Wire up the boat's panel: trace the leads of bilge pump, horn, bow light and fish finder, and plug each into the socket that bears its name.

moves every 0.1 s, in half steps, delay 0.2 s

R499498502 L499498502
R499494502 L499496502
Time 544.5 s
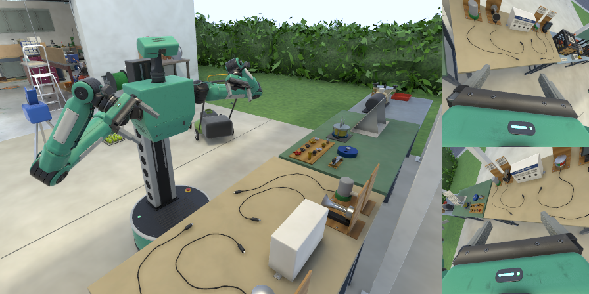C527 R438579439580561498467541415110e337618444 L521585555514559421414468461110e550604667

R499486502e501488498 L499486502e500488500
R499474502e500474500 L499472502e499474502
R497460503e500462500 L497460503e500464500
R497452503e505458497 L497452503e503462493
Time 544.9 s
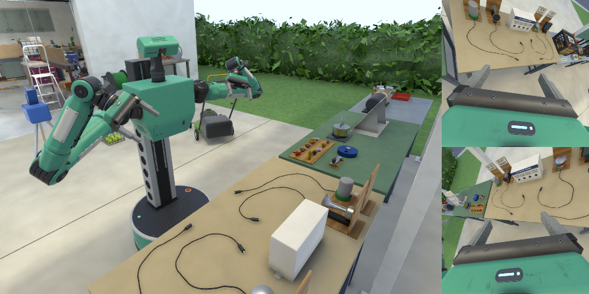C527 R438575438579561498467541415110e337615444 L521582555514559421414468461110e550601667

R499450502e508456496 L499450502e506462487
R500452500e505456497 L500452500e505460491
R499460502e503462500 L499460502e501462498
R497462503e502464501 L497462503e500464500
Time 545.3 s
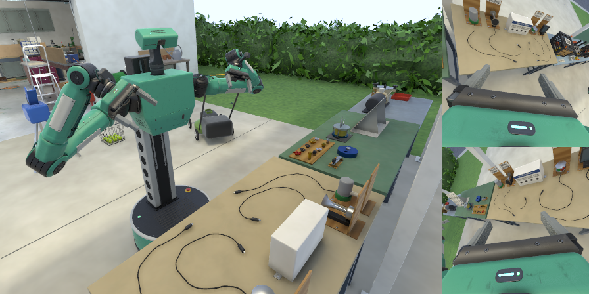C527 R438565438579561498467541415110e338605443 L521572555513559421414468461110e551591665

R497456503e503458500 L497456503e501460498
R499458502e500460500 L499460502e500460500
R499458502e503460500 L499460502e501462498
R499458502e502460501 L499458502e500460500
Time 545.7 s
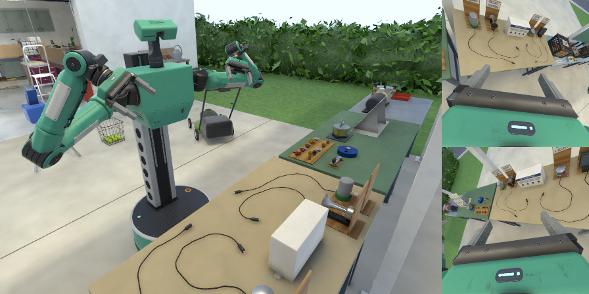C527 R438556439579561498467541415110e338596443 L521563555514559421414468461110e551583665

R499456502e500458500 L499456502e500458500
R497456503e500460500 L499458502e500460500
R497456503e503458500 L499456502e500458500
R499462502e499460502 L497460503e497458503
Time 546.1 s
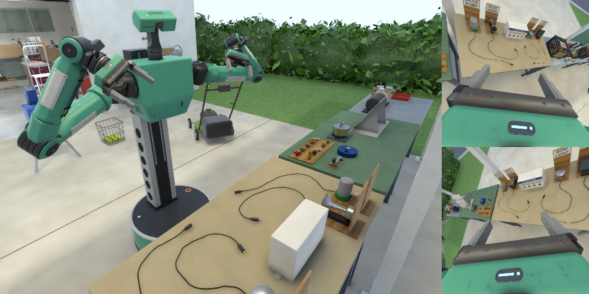C527 R438546439580561498467541415110e338587443 L521554555514559421414468461110e551573665

R499472502e495468503 L497470503e494462511
R497484503e497482503 L499484502e498480509
hold
hold
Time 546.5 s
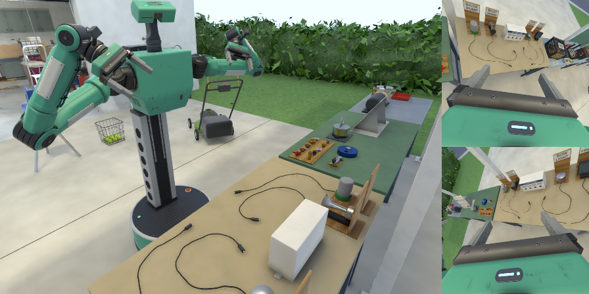C527 R438541439579561498467541415110e337580444 L521547555514559421414468461110e550565667

R500496500
hold
hold
B502498501
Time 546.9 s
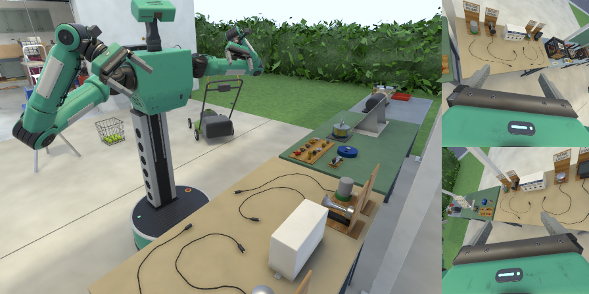C527 R438541438579561498467541415110e337580444 L521547555514559421414468461110e550565667

B509491503
B518481505
B527471507
B534464510
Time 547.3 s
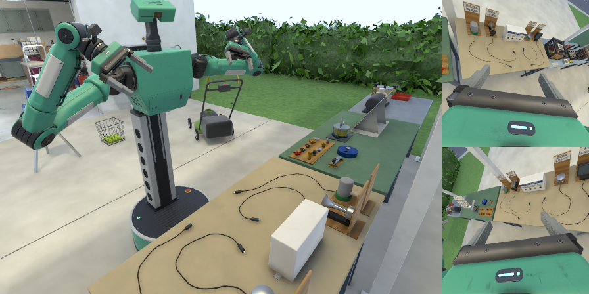C527 R440540435579561498467540414110e339580437 L521547552514559420414467460110e549566662

B539459511
B541457512
B541458512
B538461511
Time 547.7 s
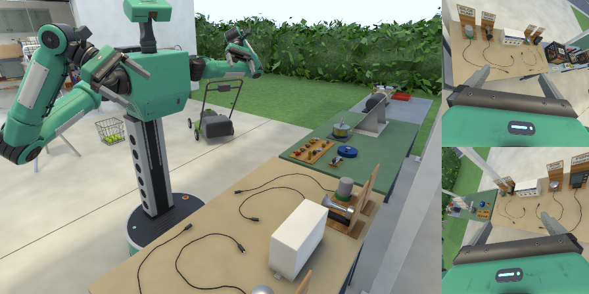C527 R444541410579561501470541414110e343580411 L522547529517559421415468457110e546566643

L499498507 B534465510
B527471508
B519480505
B510490503
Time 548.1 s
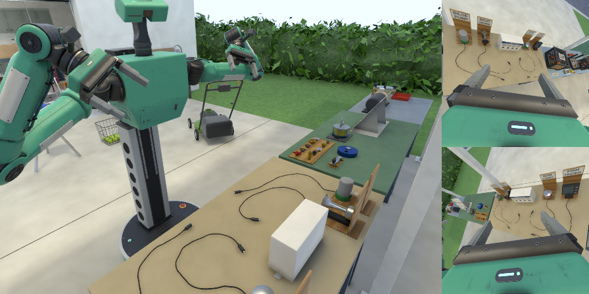C527 R449541389579561504473541413110e348580388 L523547511519560422417468455110e543565626

hold
hold
hold
hold
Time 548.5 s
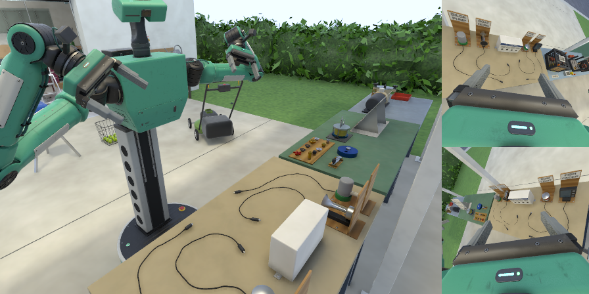C527 R450540387579561504473540412110e349580384 L523547509520559422417468454110e543565624

hold
hold
hold
hold
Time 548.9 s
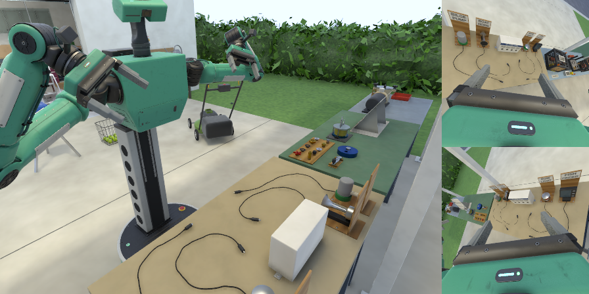C527 R450541386579561504473541413110e349580384 L523547508520559422417468454110e543565623

hold
hold
hold
L501498499499498501500
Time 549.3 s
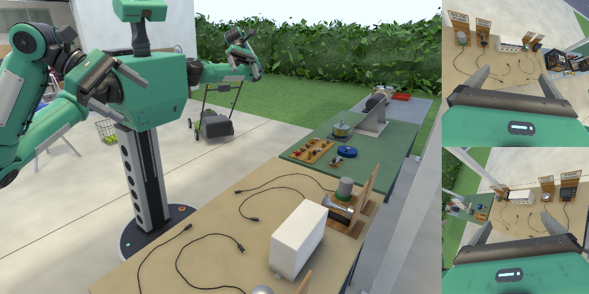C527 R450540386579561504473541413110e349580384 L523547509520559422417468454110e543565623

L505496491494496503500
L511492486492494506500
L514492480490492507500e507504490
L519490474486490509500
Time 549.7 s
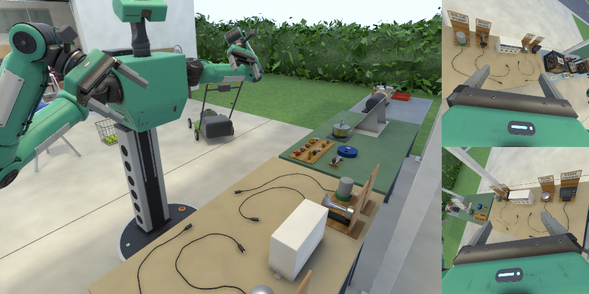C527 R450540386579561504473541413110e349580384 L525547507520557421419464453110e544566621

L523488467482488510500
L527488462479486513500e509514481
L531488458476484516500e508510480
L533486454474484516500e509512476
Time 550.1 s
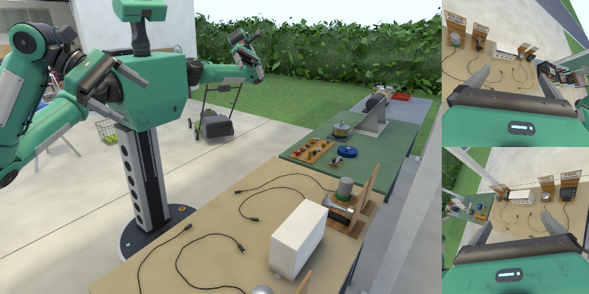C527 R450540386579561504473541413110e349580384 L531544498524547415429449452110e546568618

L534486450472484518500e512516473
L535488445471486519500e512518467
L534490441469486518500e513520466
L532492437467488518500e512520464
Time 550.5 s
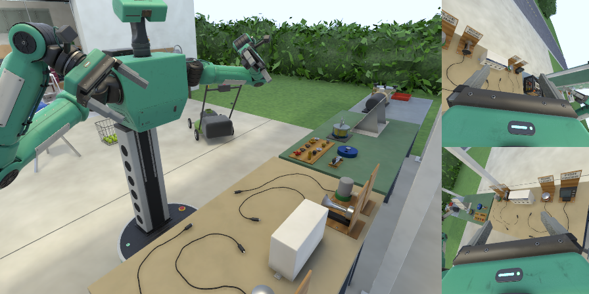C527 R450540386579561504473541413110e349580384 L538542487527535410441432456110e548571612

L526494434465490519500e512520461
L522498433467494521500e512522459
L512502432465498519500e510524454
L501506429465502519500e510524452
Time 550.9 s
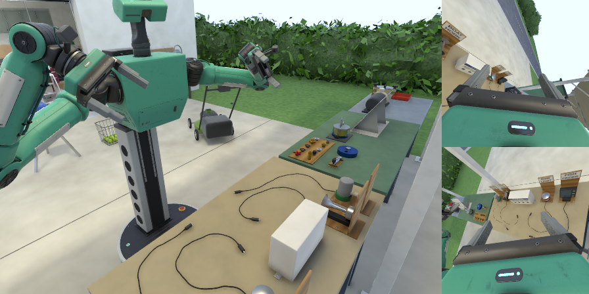C527 R450540386579561504473541413110e349580384 L545541470529513405458413475110e551576603

L488508428465508517500e508524450
L474508429466516515500e507524452
L456508431468524514500e506522447
L437506435471530511500e504522446
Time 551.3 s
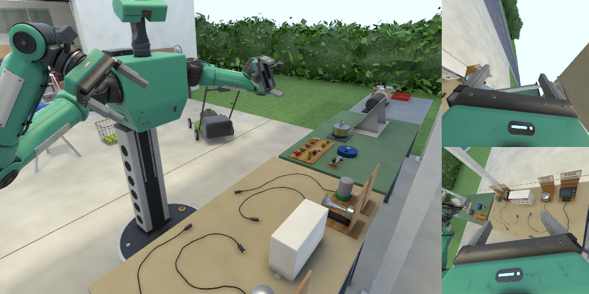C527 R450540386579561504473541413110e349580384 L541543453520492402469405502110e553581593

L419508440473538508500e503520445
L402514446479546505500e501518443
L386522455487552502500e500518442
L374532464496556499500e500516442
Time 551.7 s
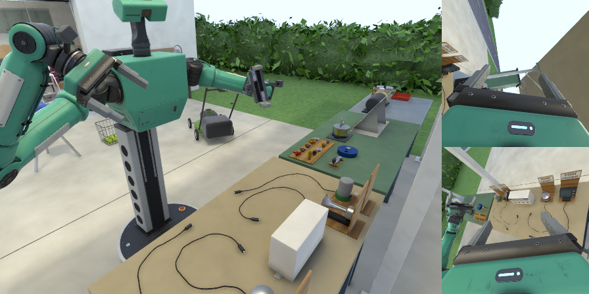C527 R450540386579561504473541413110e349580384 L525546441495476403478406525110e553585581

L368548474504558496500e498514441
L366570481515560492500e495512441
L374590488526558486500e494512442
L385610496535552481500e493510441
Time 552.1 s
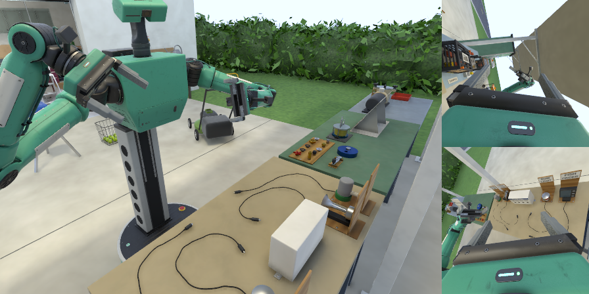C527 R450540386579561504473541413110e349580384 L493560434448483416488405527110e553588567

L395628503543546478500e490510441
L415638508550536473500e488508442
L440646512556528467500e487506444
L459650514558518462500e486506442
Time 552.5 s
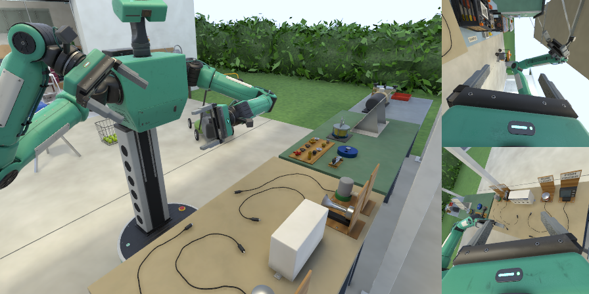C527 R450540386579561504473541413110e349580384 L472590434425521437474403499110e551591555

L482648516558508459500e484504444
L505640515557498454500e484502447
L523628513554490452500e483502448
L537616513547482451500e482502450
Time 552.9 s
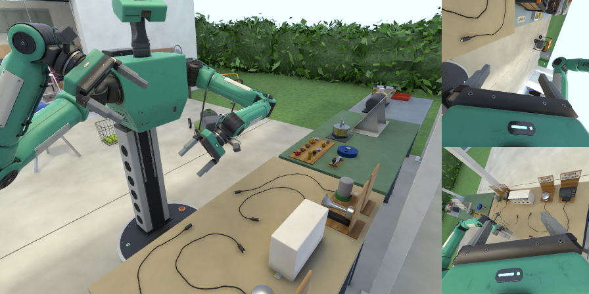C527 R450540386579561504473541413110e349580384 L470623436438567460446426461110e547592543

L551600510541476448500e482500452
L560580507535470448500e480498454
L565564504527468448500e480500457
L567548502520466450500e482500461
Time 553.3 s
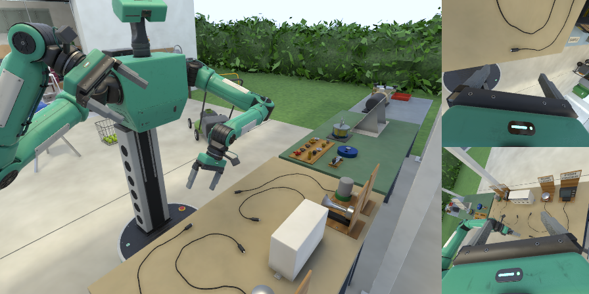C527 R450540386579561504473541413110e349580384 L482644438476594476436466431110e543593533

L565532501513464452500e482500464
L562518498507466455500e482498467
L558508500503468459500e482500469
L551498499499468460500e482500472
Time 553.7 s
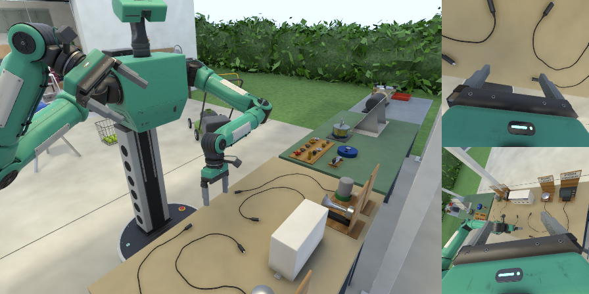C527 R450540386579561504473541413110e349580384 L495650437512598483447492415110e539593525

L544492497496472463500e484500474
L538488497493476469500e487498476
L532488498492478473500e488500481
L525486499492482476500e488500483
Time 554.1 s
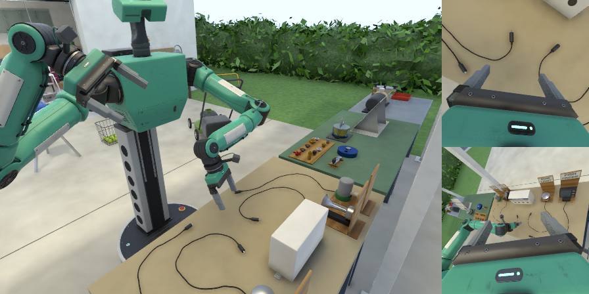C527 R450540386579561504473541413110e349580384 L506649436544589487469501405110e536592520

L518486501494486480500
L513488501495490487500
L510492501497494492500
L506496503497496494500
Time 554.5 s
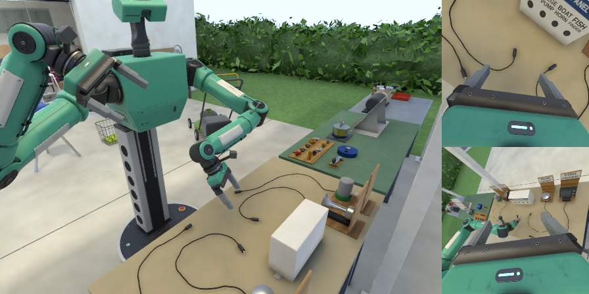C527 R450540386579561504473541413110e349580384 L510647435556582488478500402110e534592517

L501498501
hold
hold
hold
hold
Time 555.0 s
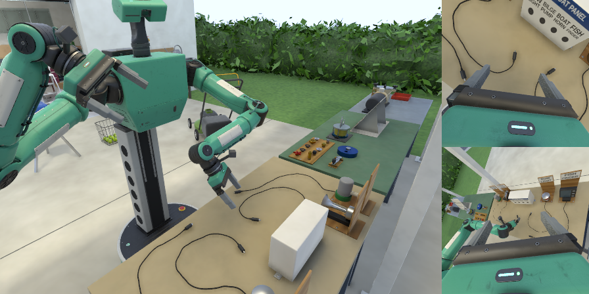C527 R450540386579561504473541413110e349580384 L511646435558581488480500402110e534592517

L499498504
L499496504
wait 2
L509508503500500500460e503490497
L518522501500500500460e505478494
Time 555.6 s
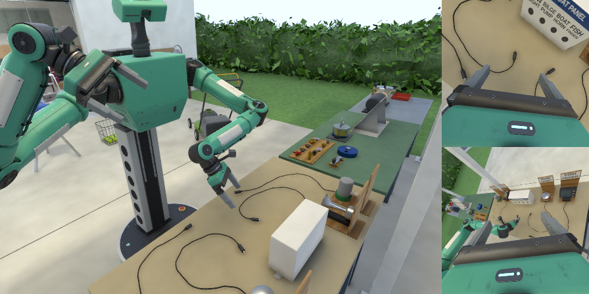C527 R450540386579561504473541413110e349580384 L511646435558581488480500402107e534592517

L528538499500500500460e508472494
L537548496500500500461e506482497
L542556496e500506503
L545558496
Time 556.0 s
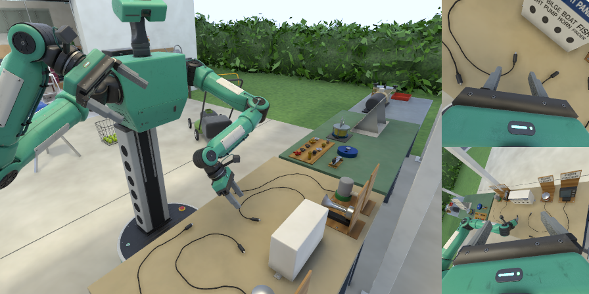C527 R450540386579561504473541413110e349580384 L518656434558580488480500402035e536587516

L542554496
L537548496
L527538498
L517526500
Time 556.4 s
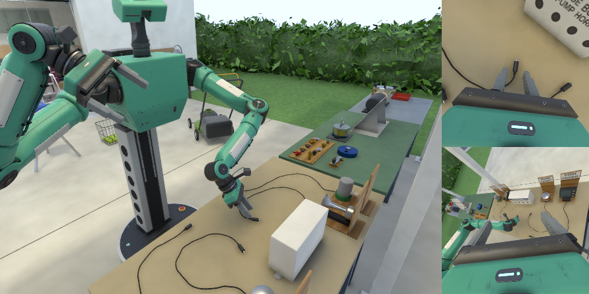C527 R450540386579561504473541413110e349580384 L527668433558581488480500402035e535592518

L510514501
L506506500
hold
L500498503
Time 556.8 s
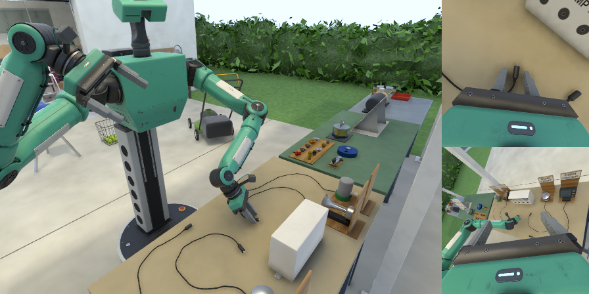C527 R450540386579561504473541413110e349580384 L529671432558581488480500402035e534594518

L500498503500500500465
hold
hold
hold
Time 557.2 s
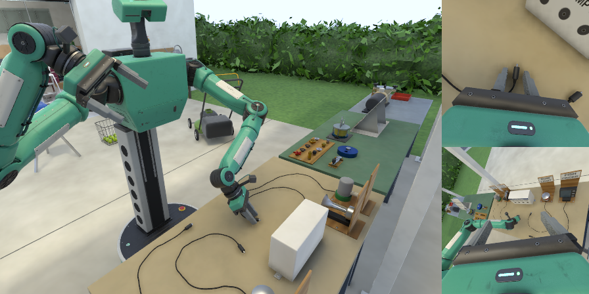C527 R450540386579561504473541413110e349580384 L529671432558581488480500402012e534594518

hold
hold
L501484499500504500500
L503468491500506500500
L506454479499514501500
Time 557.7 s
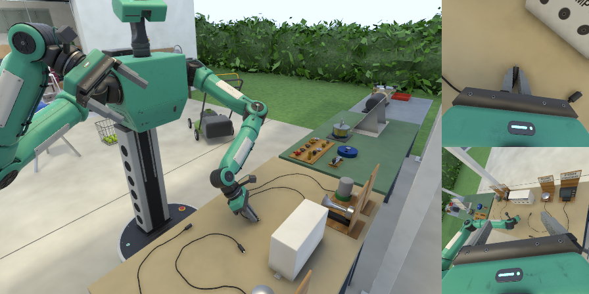C527 R450540386579561504473541413110e349580384 L529670432558581488479501402012e535593518

L508450469499522501500
L507458463500528500500
L505476460500532500500
L503486459499534499500e504478496
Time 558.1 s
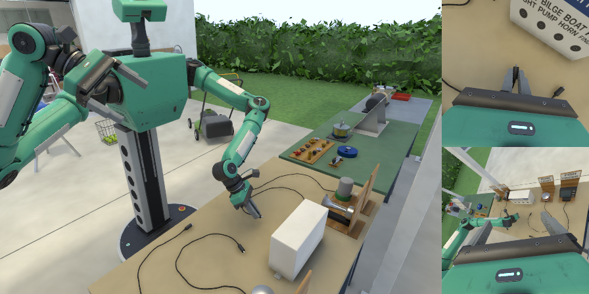C527 R450540386579561504473541413110e349580384 L531661425555581479464500407012e537587518

L503492459497534500500
L509496456499534501500
L514500456500530500500
L526508458500520500500
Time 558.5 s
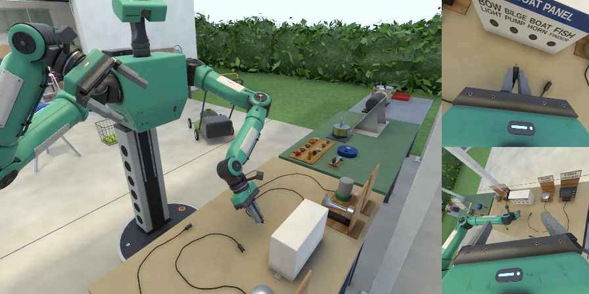C527 R450540386579561504473541413110e349580384 L532659415548581466441500419012e538583516

L534514464
L532510475
L519500485
L513496493
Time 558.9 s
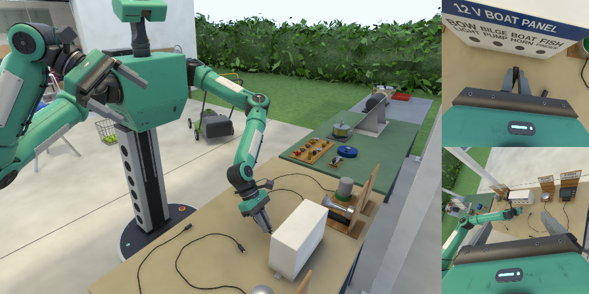C527 R450541386579561504473541413110e349580384 L539662406544581462434500425012e535584513

L507496498
L503498500
hold
hold
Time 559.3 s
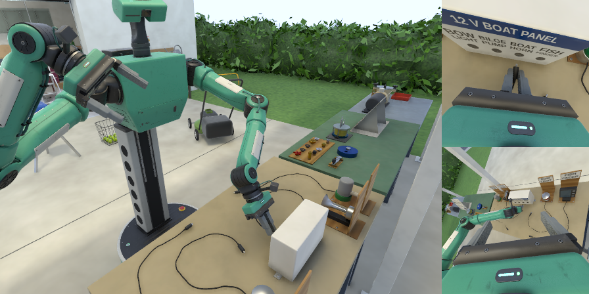C527 R450540386579561504473541413110e349580384 L541661405544581462434500425012e534584512

hold
L505496494
L512496487500502500500
L514496488
L511496491
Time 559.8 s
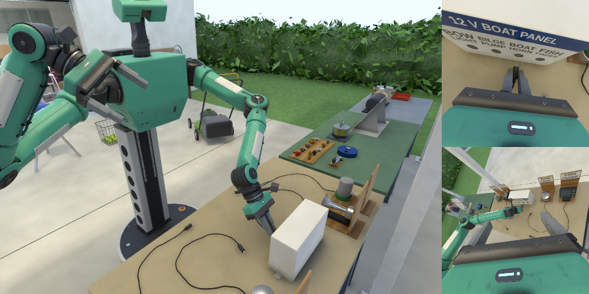C527 R450540386579561504473541413110e349580384 L542661403544581462434500425012e533584511

L510496493
L511498494
L513498493499500499500
L517498488497500497500
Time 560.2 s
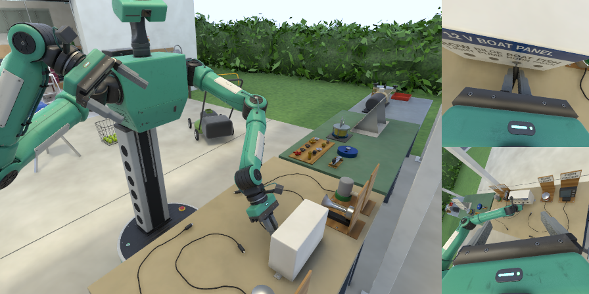C527 R450540386579561504473541413110e349580384 L544661401544581462434500425012e532584510

L521498484
L521498484497500497500
hold
hold
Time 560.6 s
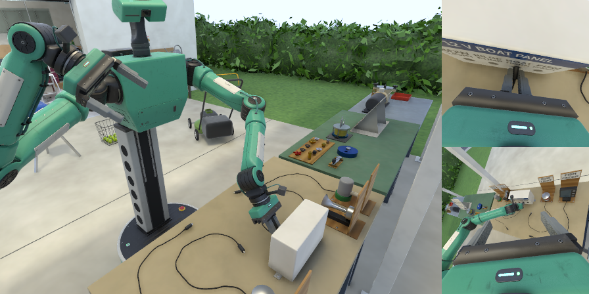C527 R449540387580561504473540413110e349580384 L546661400544582462434501425012e530585508

hold
hold
hold
L510498495
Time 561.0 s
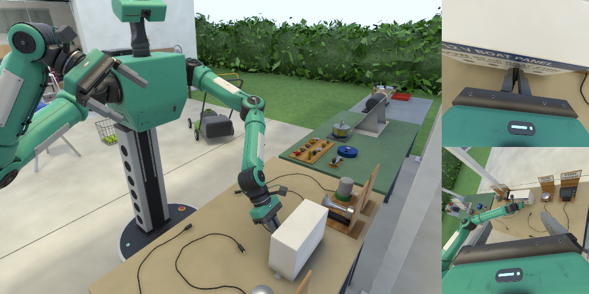C527 R449540387579561504473541413110e349580384 L546661400544581462434501425012e530585508

L504498498
L501498501497500500500
L499498504499500501500
L497498506
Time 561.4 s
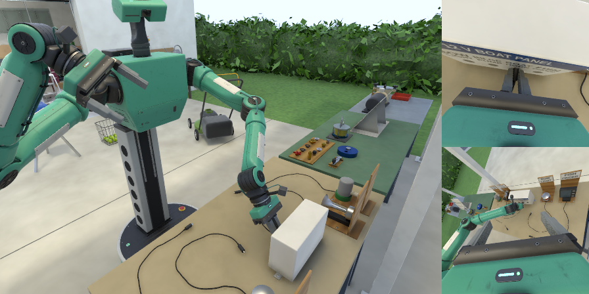C527 R450541386579561504473541413110e349580384 L546661400544581461434500425012e531585508

hold
hold
L497498503501500501519
hold
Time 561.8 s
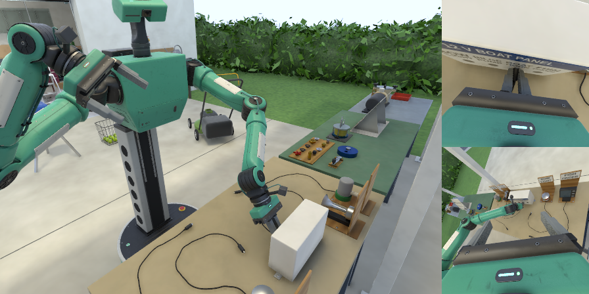C527 R450540386579561504473541413110e349580384 L546661400544581461434500425012e531585509

hold
hold
R504506504500502500497 L496490507
R512518508499504501500 L489476514e511480505
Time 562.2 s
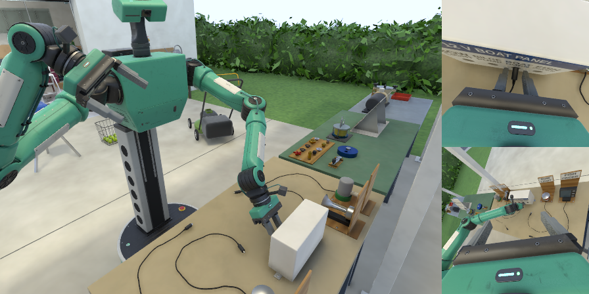C527 R450540386579561504473541413110e349580384 L546661400544581462434500425031e531585509

R520538514497506506495 L481460523500502500500
R532560519496510507500 L470442535500504500500
R540576521496514507493 L470446543500512500500
R546584521495516509500 L479470552500526500500
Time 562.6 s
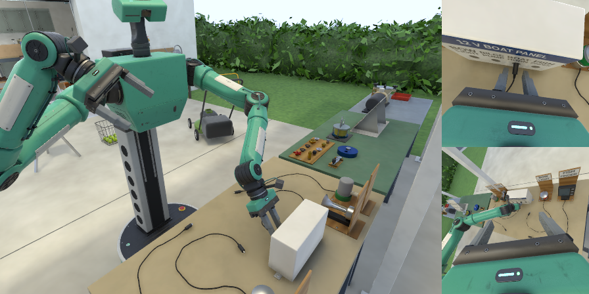C527 R455552389577564497466538414095e349582384 L540651406543581460432500427031e537579513

R549590521496518510493 L487490557500534500500
R547590523496518510500 L493500554500538500500
R546590524496516510493e544544506 L494500553503538500500
R545590523493516510500 L493500551503538500500
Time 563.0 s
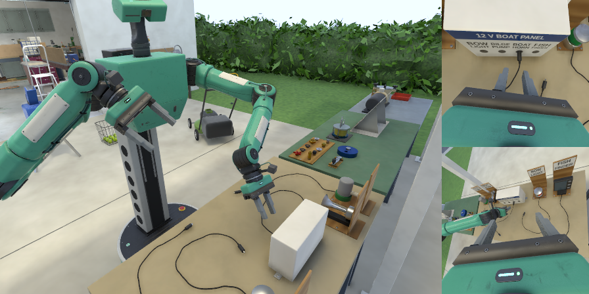C527 R465570392572569487454532417088e354589385 L538649416533581452417500444031e546575527

R546590521493518510493 L491502547500538500500e526482554
R547588523496518510500 L493502548500538500500e523480552
R547590523496518510493 L493500548501538501500e520478549
R545590523495518511500 L493502548501536501500e517476543
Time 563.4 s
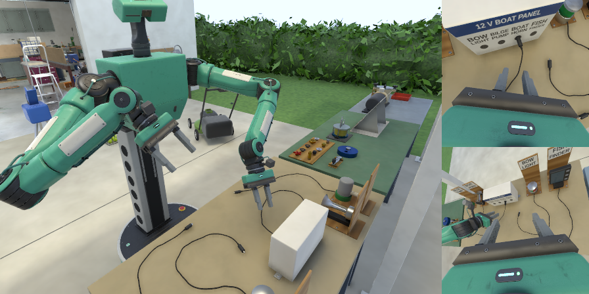C527 R475590397564573475441525423074e365599387 L537650426519582445405502470031e552571539

R545590523495516511493 L493500545500536500503e514476538
R546588521495516509500 L493500545500538500500e512470534
R545588523495518509493 L491500547500538500500
R545588523496518510500 L491500544500536500500
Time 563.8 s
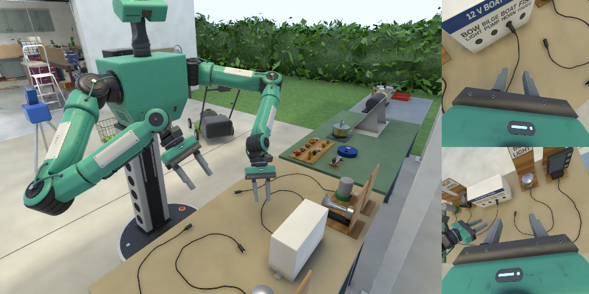C527 R485611401554577465430517431060e378609392 L535651436502582443400502499034e556565549

R546590524496516510494e557528527 L493502545501538501500
R546590524496516510500e558500508 L491502547501538501500
R546590521495516509493e561478497 L491500547501538499500
R544590517495516509500e563472494 L490500548501538499500
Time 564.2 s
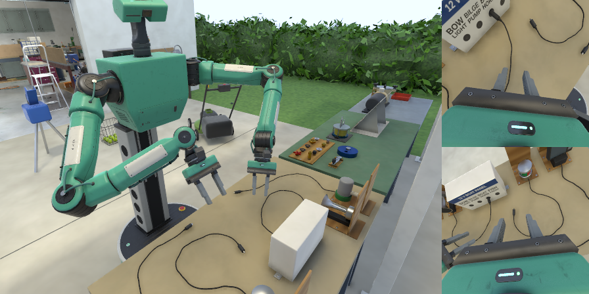C527 R496632406542579456420509440047e390614397 L534651446486582445404501527034e557559555

R541590512497514509496e565470495 L490500548500538500500
R541588503499510507500e562468498 L490502548500538500500
R534576493497508506500e554468498 L493500548501538499500
R522556485e538474497 L493500548501538499500
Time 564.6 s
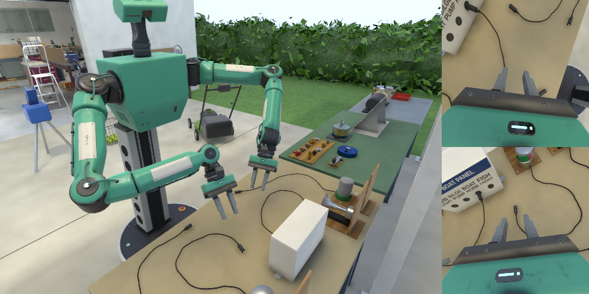C527 R507655408531580448414501449036e404608397 L532652458469583453417501556034e558563565

R514536485500502500500e521484498 L492502550500538500500
R505520489 L492500553500538500500
R501508496 L490502554501540499500
R499502499 L493500554501538499500
